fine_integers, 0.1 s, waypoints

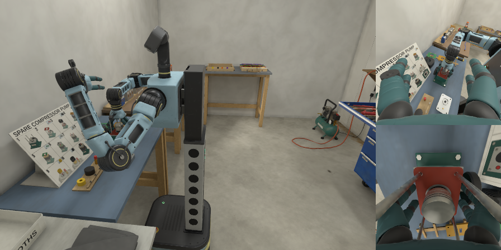R 344 -18 90, -1 0 -100, 100 1 -1, 83, tips 18 -49 131, 19 50 131, -19 50 131, -19 -49 131. L 345 241 420, 33 -87 -36, -90 -41 16, 112, tips 19 66 131, 19 -66 131, -19 -66 131, -19 66 131. Base. Camera -204 1111 667, 11 -90 -42, -99 -12 0
34425,-1775,9048,-22088,-22260,54,8286,1847,-4935,13097,1857,4971,13100,-1857,4951,13096,-1857,-4934,13106,34467,24094,41995,18482,-10483,11222,11170,1858,6612,13103,1857,-6615,13100,-1857,-6615,13100,-1857,6615,13100,0,0,0

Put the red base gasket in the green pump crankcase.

34405,-1795,9000,-22039,-22215,-57,9680,1847,-5647,13097,1857,5683,13099,-1857,5664,13096,-1857,-5646,13106,34475,24029,42008,18486,-10492,11228,11170,1858,6612,13103,1857,-6616,13100,-1857,-6616,13100,-1857,6616,13100,58,40,-4
